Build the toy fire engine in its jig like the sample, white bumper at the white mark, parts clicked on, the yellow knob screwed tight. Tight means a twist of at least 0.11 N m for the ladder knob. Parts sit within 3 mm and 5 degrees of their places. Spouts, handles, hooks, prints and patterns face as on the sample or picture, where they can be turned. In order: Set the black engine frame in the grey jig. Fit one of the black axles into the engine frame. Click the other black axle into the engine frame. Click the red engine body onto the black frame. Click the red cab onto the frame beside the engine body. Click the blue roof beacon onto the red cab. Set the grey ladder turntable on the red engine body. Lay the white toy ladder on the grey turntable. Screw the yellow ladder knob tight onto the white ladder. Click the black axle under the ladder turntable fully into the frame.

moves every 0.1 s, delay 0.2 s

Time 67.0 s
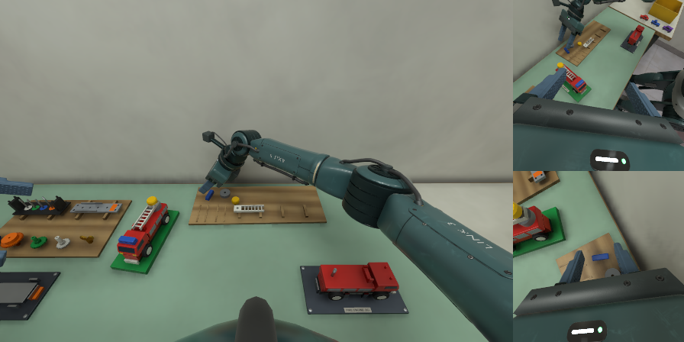C540 R466611368439578514522500598055e553560308 L426558294573557538542505410110e383574216 E500540

hold
hold
R501502500500502501500
R501505499500504501500
R501512498500504500500
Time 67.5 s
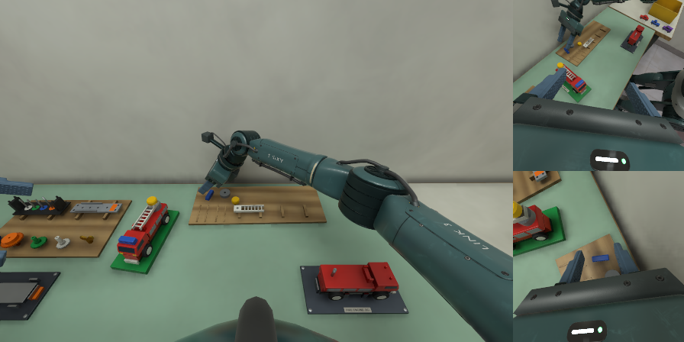C540 R466611368439578514522500598055e553560308 L426558294573557538542505410110e383574216 E500540

R500516497500504500500
R500519498
R501519499
R500513500
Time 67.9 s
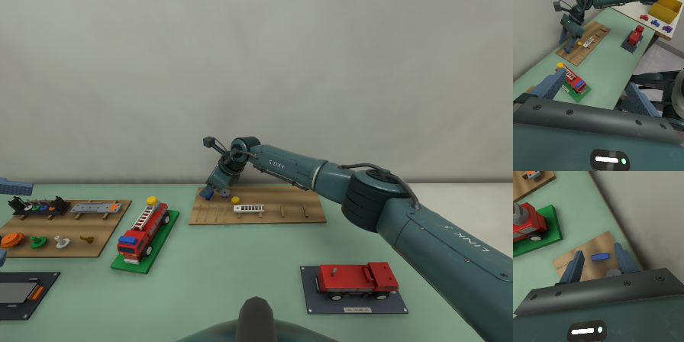C540 R466616367439578517527500596055e554563307 L426558294573557538542505410110e383574216 E500540

R500509500
hold
hold
hold
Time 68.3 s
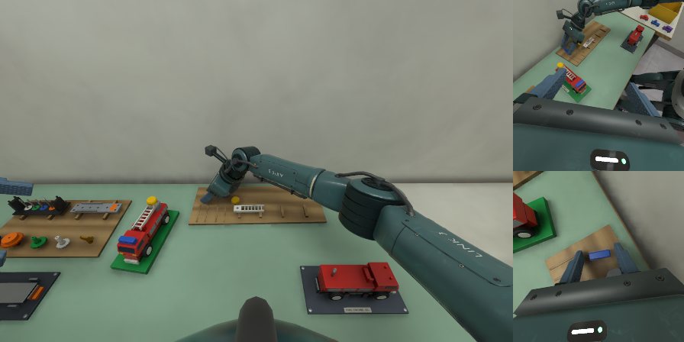C540 R466621367439577517528500596055e553565307 L426558294573557538542505410110e383574216 E500540

R500500500500500500472
hold
hold
hold
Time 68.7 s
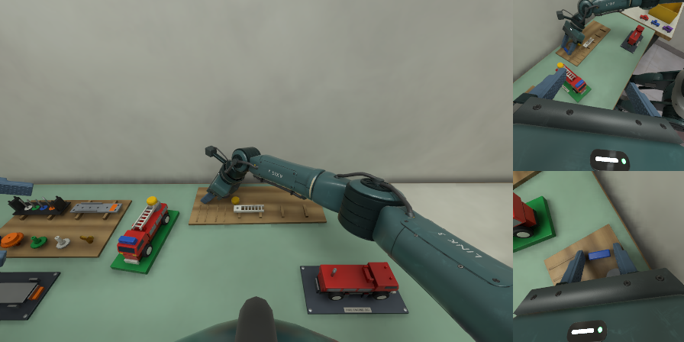C540 R466621367439577517528500596043e553565307 L426558294573557538542505410110e383574216 E500540

hold
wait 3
R501496500
R502492499
R507484496
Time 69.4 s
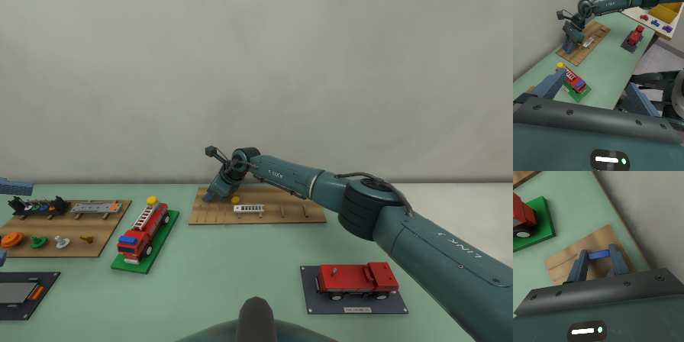C540 R466621367439577517528500596037e553565307 L426558294573557538542505410110e383574216 E500540

R513478491500499500500
R523474485500498500500
R531473479500497500500
R537476475500497500500
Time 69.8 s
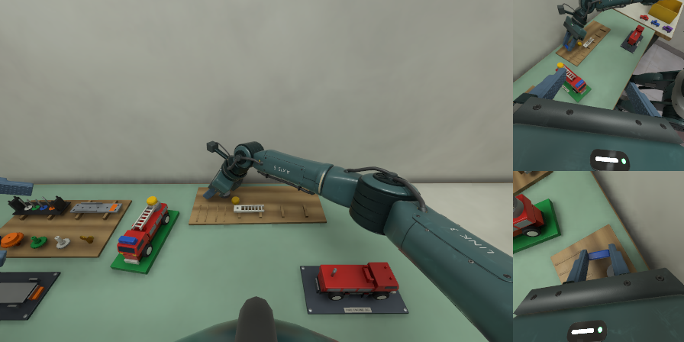C540 R470614365439577517527500596037e564561309 L426558294573557538542505410110e383574216 E500540

R541480473500496500500
R543485471499496500500
R545487469499496500500
R546489468499496500500
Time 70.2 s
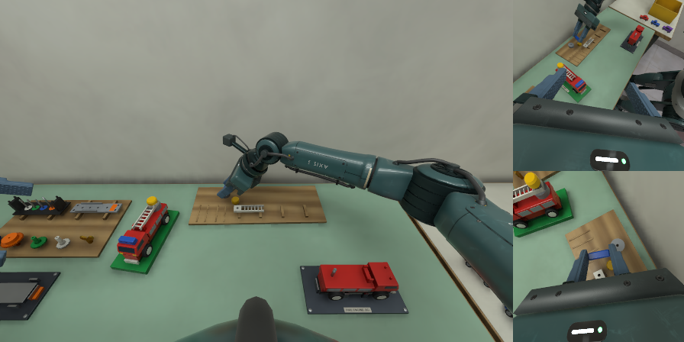C540 R486604354439577515523499597037e587557306 L426558294573557538542505410110e383574216 E500540

R546490469499496500500
R547491469499496500500
R547492468500496500500
R548494468500496500500
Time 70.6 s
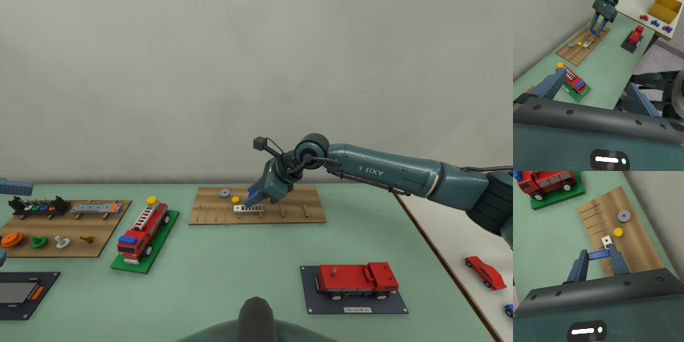C540 R505600341438577511518500598037e607555297 L426558294573557538542505410110e383574216 E500540

R547495468499496500500
R548495469499495500500
R548496468499495500500
R549497467500496500500
